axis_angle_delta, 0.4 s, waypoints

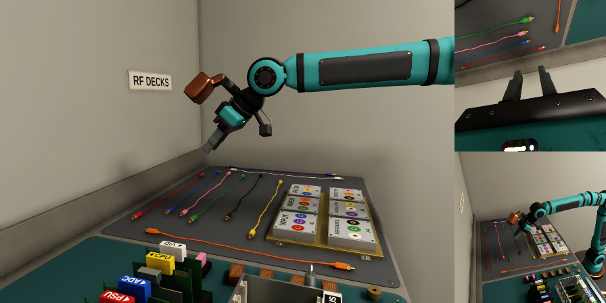R 822 65 211, 65 -1 -76, 0 100 0, 32. Base. Camera 520 740 342, 35 -92 -19, -93 -35 -1

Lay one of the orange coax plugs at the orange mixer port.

position: 6.4 9.3 -4.4; rotation: 0.02 -1.00 0.03 8.7
base: 0.0 0.0 0.0
